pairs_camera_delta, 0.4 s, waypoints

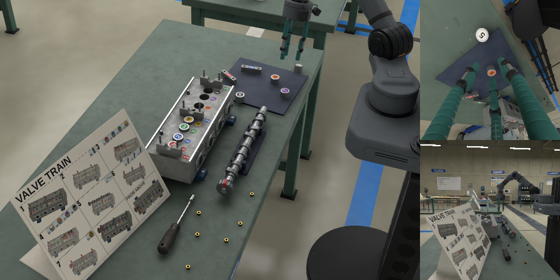R 287 -311 2210, -13 89 44, 94 24 -23, 52. Base. Camera 1320, 1 -75 -66

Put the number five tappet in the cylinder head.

position x=+52 y=-14 z=+68 rotation rx=-1.8 ry=+1.1 rz=+1.5
